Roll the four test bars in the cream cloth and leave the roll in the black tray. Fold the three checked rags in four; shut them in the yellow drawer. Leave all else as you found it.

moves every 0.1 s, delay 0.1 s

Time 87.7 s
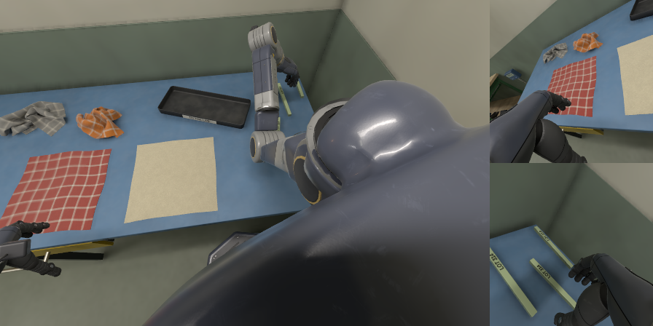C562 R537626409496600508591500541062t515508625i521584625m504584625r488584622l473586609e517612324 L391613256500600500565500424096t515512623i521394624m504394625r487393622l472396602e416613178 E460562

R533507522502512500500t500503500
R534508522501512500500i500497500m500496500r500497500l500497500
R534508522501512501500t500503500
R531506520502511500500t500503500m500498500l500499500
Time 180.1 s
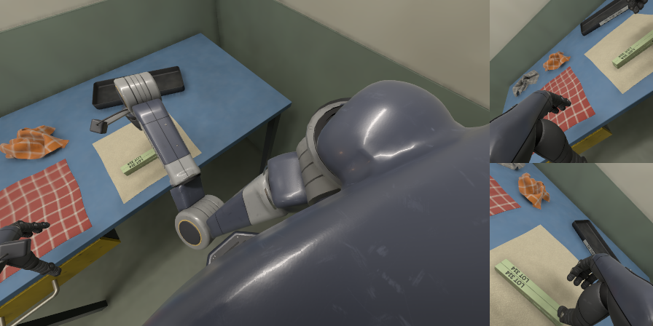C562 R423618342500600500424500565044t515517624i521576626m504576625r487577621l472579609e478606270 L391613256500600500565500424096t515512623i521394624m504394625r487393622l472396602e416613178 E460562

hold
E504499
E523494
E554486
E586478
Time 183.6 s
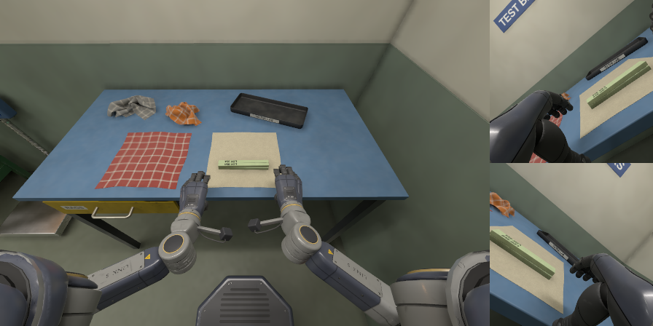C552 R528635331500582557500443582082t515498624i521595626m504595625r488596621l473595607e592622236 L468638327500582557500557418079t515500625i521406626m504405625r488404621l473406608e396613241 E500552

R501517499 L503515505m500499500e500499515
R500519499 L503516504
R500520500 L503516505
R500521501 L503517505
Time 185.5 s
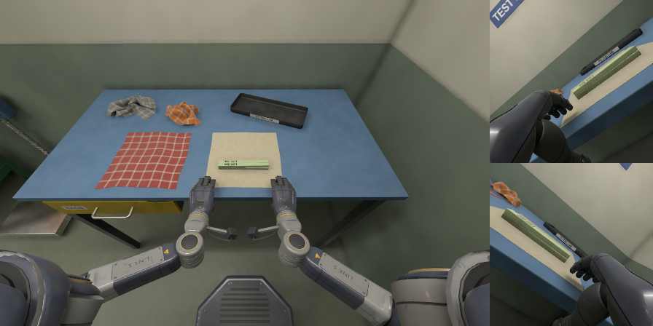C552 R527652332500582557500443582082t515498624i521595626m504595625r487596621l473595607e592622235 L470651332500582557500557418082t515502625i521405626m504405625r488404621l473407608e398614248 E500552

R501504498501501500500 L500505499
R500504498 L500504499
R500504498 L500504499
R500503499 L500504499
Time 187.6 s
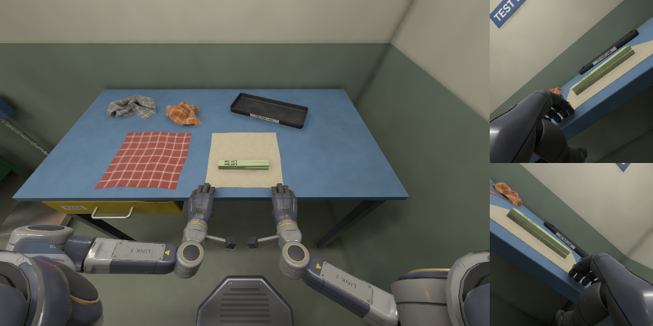C552 R528653326501582558501442582057t515514625i521586626m504585625r487584621l473586609e595620235 L470653326501582558500558418057t515486625i521415626m504413625r488417621l472415609e395602273 E500552

Rt499495500i500498500m500499500 Lt500506500i500501500m500502500r500498500l500498500
Li500499500
hold
R500499499t500497500i500501500m500502500r500501500l500501500 L500499500
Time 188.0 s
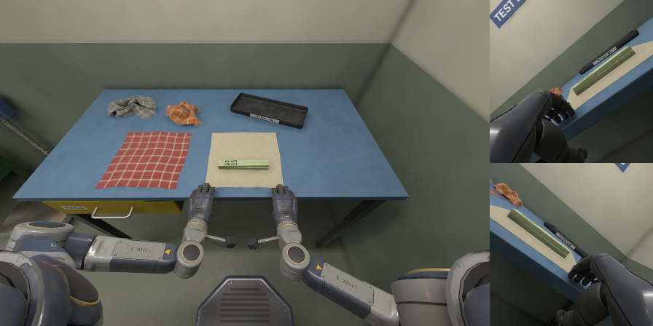C552 R528653325501582558501442582058t515511625i521584626m504583625r487585621l472587609e596620235 L470653327501582557500557418058t515489625i521417625m504416625r488416621l472414609e395601274 E500552

R500495499 L500491499
R500491499t500498500i500502500m500502500r500502500l500502500 L500483499
R500491499l500501500 L500480499
R500492499t500497500i500503500m500502500r500502500l500501500 L501481499
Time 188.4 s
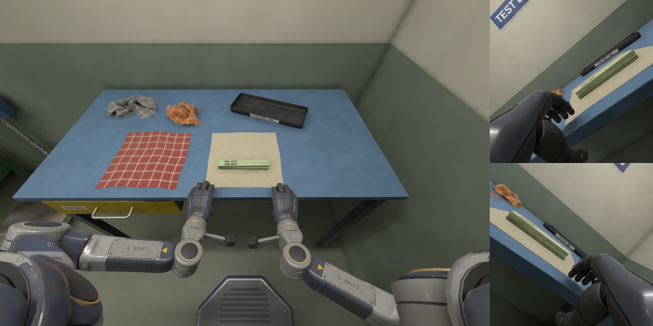C552 R527650325501582558501442582062t515509625i521585626m504585625r487586621l472589609e596619235 L470648327501582557500557418060t515490625i521416625m504416625r488416621l472414609e394600274 E500552

R501494499 L501482499
R501496500t501497500i500503500m500503500r500503500l500502499 L500482500t500502500i500498500m500498500r500497500l500497500
R500498500 L498482502499500500500
R499499500t500497500i500503500m500503500r500503500l500503499 L497483506498500500500t500504500i500496500m500496500r500496500l500497499
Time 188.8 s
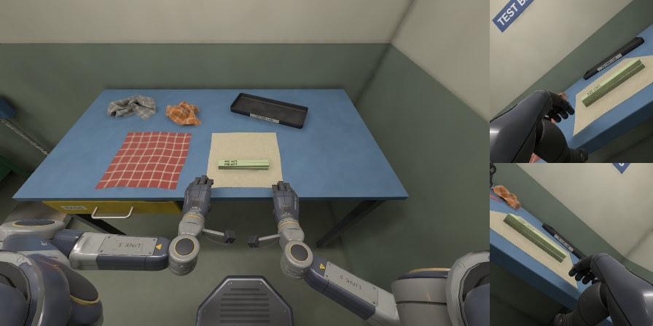C552 R528648326501582558501442582068t515506625i521588626m504588625r487589621l472589609e596619234 L470640327501582557500557418061t515491625i521415625m504415625r488414621l472411609e392598274 E500552

R500500502 L494484512497500500500e493486503
R500500503t500497500i500503500m500503500r500503500l500505498 L490484518497500500500t500504500i500496500m500496500r500496500l500497499
R500501504l500503499 L487484523497500500500t500503500i500497500
R500501505t500497500i500503500m500503500r500503500l500503499 L485485527497500500500t500504500i500496500m500496500r500496500l500496499
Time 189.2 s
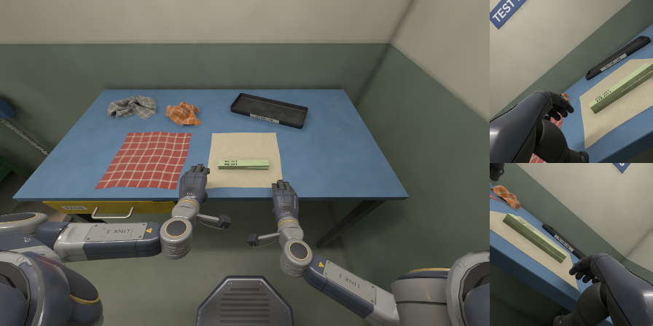C552 R527648327501582558501442582074t515503625i521591626m504591625r487592621l473592608e595620234 L466633333501585553500553415070t515495625i521411625m504411625r488410621l472408608e389593275 E500552

R500502506 L483485532497500500500t500504500i500497500r500497500
R500503506t500497500i500503500m500503500r500503500l500503499 L480485536497500501500t500505500i500496500m500496500r500496500l500497499e491472505
R501504507499500501500l500502499 L479486539497500501500i500497500m500497500r500497500e492470507
R500505507 L480487537498499500500e495473507
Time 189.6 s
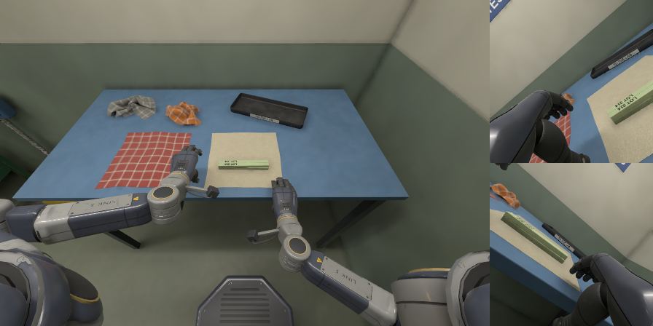C552 R528650330501582558501442582080t515499625i521595626m504594625r487595621l472595607e593621235 L458627348500587549499549413080t515501625i521406626m504406625r488406622l472405607e384582276 E500552

R500503504 L487491523499499500500r500499500e496484503
Ll501499500
hold
hold
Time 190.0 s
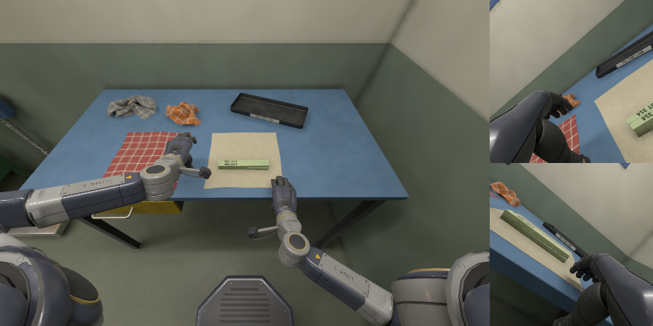C552 R527651331500582557501443582082t515499625i521595626m504595625r487596621l473594607e592622235 L453624357500588547500547412082t515502625i521405626m504405625r488405622l472405607e383574277 E500552

L501500499500500500500
hold
Le500510495
Le501527486
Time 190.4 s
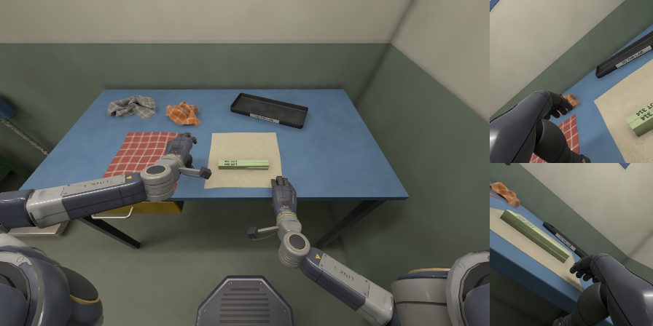C552 R527651331500582557501443582082t515499625i521595626m504595625r487596621l473594607e592622235 L454624357500588547500547412082t515502625i521405626m504405625r488405622l473405607e383574277 E500552

Le504540479
Le508543477
Le512542477
Le515541478
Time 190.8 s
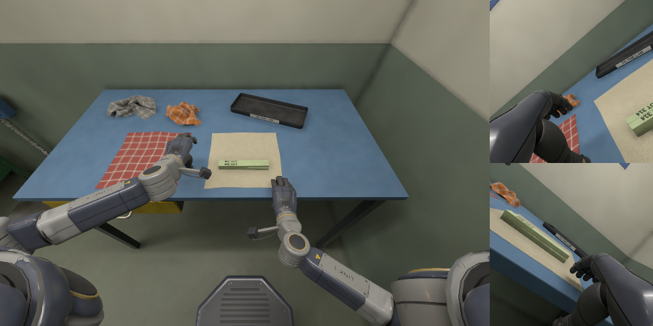C552 R527651331500582557501443582082t515499625i521595626m504595625r487596621l473594607e592622235 L454624357500588547500547412082t515502625i521405626m504405625r488405622l473405607e385590270 E500552

Le519539479
L501499499e523538479
Le526536480
Le529534481
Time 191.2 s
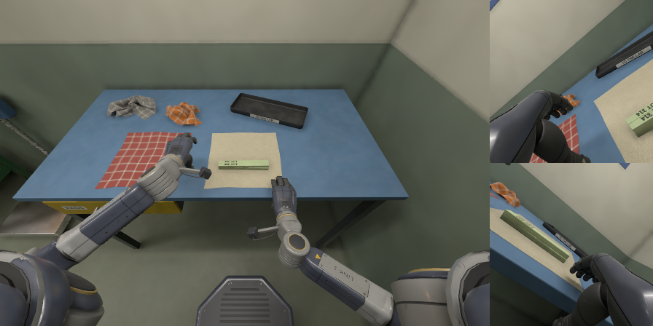C552 R527651331500582557501443582082t515499625i521595626m504595625r487596621l473594607e592622235 L454624357500588547500547412082t515502625i521405626m504405625r488405622l473405607e393607260 E500552

Le532532482
Le534529484
L500499499e536526485
Le538522487
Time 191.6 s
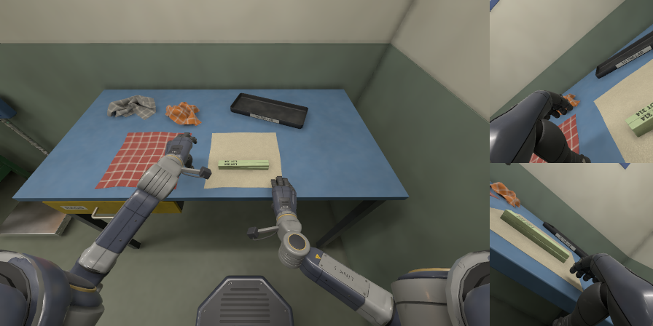C552 R527651331500582557501443582082t515499625i521595626m504595625r487596621l473594607e592622235 L453624357500588547500547412082t515502625i521405626m504405625r488405622l473405607e407621252 E500552

Le539519488
Le539516490
Le536513492
Le532509495
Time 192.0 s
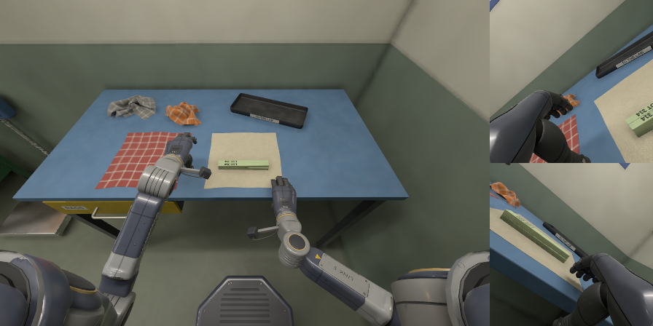C552 R527651332500582557501443582082t515499625i521595626m504595625r487596621l473594607e592622235 L453624357500588547500547411082t515502625i521405626m504405625r488405622l473405607e425630247 E500552

Le527506496
Le521504497
Le517503498
Le514502499
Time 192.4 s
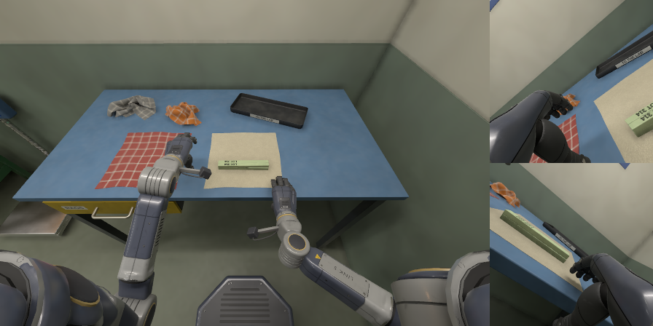C552 R527651332500582557501443582082t515499625i521595626m504595625r487596621l473594607e592622235 L453624357500589547500547411082t515502625i521405626m504405625r488405622l473405607e437633245 E500552

Le511502499
hold
hold
hold
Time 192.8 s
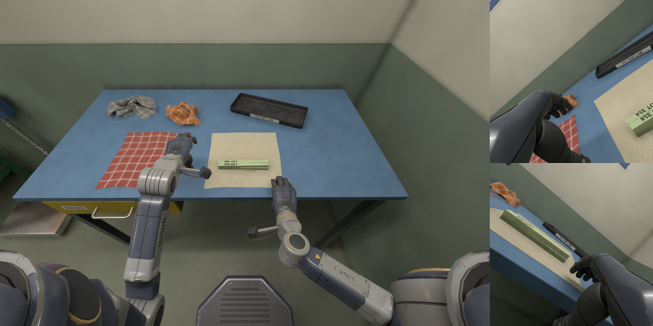C552 R527651332500582557501443582082t515499625i521595626m504595625r487596621l473594607e592622235 L453624357500588547500547412082t515502625i521405626m504405625r488405622l473405607e441633245 E500552

hold
L502499499501500499500
L505500498501499498500
L508501496501499498500e509501494
L511501494501499497500e512500491
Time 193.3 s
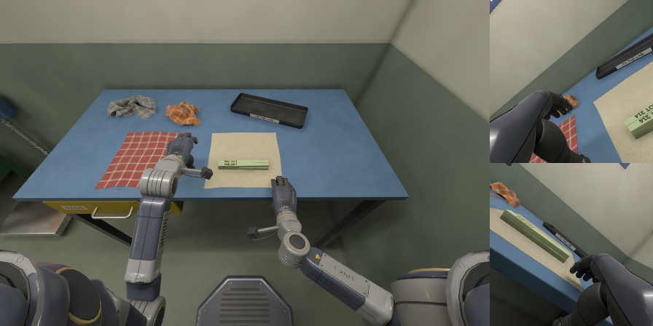C552 R527651332500582557501443582082t515499625i521595626m504595625r487596621l473594607e592622235 L455624356501588548501547412082t515502625i521405626m504405625r488405622l473405607e442633244 E500552

L514502492502498496500e510500488
L514503490502497496500
L514505488501498496500
L515507485501498497500e507498480
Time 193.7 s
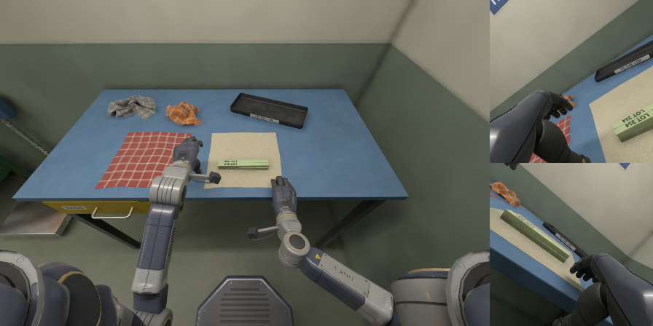C552 R527651332500582557501443582082t515499625i521595626m504595625r487596621l473594607e592622235 L461626353504587550507549413082t515502625i521405626m504405625r488405622l473405607e447633239 E500552

L514508483502498498500e503497477
L513509481e499496475
L510510480501499500500e496495476
L507510480501500501500e492494476
